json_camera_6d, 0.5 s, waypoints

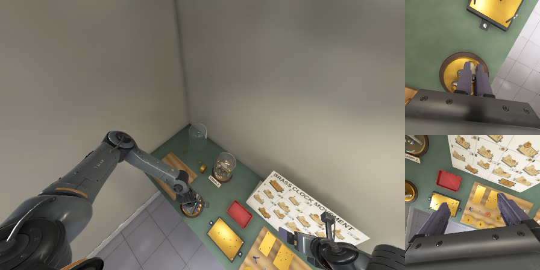R 341 367 498, 6 36 93, 97 18 -13, 94. L -32 412 776, 23 67 71, -47 71 -52, 11. Base. Camera 966, 0 -59 -81
{"right": {"position": [0.341, 0.367, 0.498], "rotation": [0.216, -0.915, 0.342, 0.975, 0.182, -0.131], "gripper": 0.094}, "left": {"position": [-0.032, 0.412, 0.776], "rotation": [0.850, 0.216, -0.480, -0.474, 0.712, -0.518], "gripper": 0.011}, "base": [0.000, 0.000, 0.000]}

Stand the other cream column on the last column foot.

{"right": {"position": [0.342, 0.367, 0.498], "rotation": [0.217, -0.915, 0.341, 0.975, 0.182, -0.130], "gripper": 0.094}, "left": {"position": [-0.032, 0.413, 0.778], "rotation": [0.855, 0.211, -0.474, -0.464, 0.721, -0.515], "gripper": 0.021}, "base": [0.000, 0.000, 0.000]}
